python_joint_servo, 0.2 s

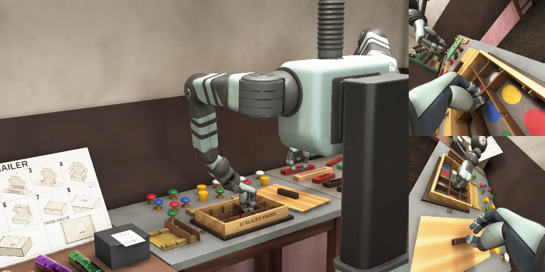R joints 124 46 1 114 -12 -2 -91, 420 -260 910, -2 0 -100, 62 78 -1, 13, tips 13 26 104, 20 52 105, 5 52 105, -8 34 55. L joints 93 -4 14 85 -27 -4 -82, 413 -26 807, -2 -6 -100, -2 100 -6, 0, tips 12 -33 104, 16 -42 105, 5 -43 105, -8 -36 47. Torso joints 824. Base. Camera -892 1041 1451, 80 -55 -22, -57 -82 -3
right.servo_j([2.159, 0.807, 0.025, 1.995, -0.203, -0.040, -1.584])
right.gripper.move(0.013)
right.move_thumb(0.013, 0.026, 0.104)
right.move_index(0.020, 0.052, 0.105)
right.move_middle(0.005, 0.052, 0.105)
right.move_ring(-0.008, 0.034, 0.055)
left.servo_j([1.616, -0.073, 0.236, 1.479, -0.473, -0.069, -1.423])
left.gripper.move(0.000)
left.move_thumb(0.012, -0.033, 0.104)
left.move_index(0.016, -0.042, 0.105)
left.move_middle(0.005, -0.043, 0.105)
left.move_ring(-0.008, -0.036, 0.047)
torso.move(0.824)
base.move(0.000, 0.000, 0.000)

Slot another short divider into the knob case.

right.servo_j([2.160, 0.806, 0.025, 1.994, -0.202, -0.042, -1.583])
right.move_thumb(0.013, 0.027, 0.104)
right.move_middle(0.005, 0.053, 0.105)
left.servo_j([1.610, -0.074, 0.237, 1.472, -0.471, -0.069, -1.422])
left.move_thumb(0.011, -0.033, 0.104)
left.move_index(0.016, -0.043, 0.105)
left.move_middle(0.004, -0.043, 0.105)
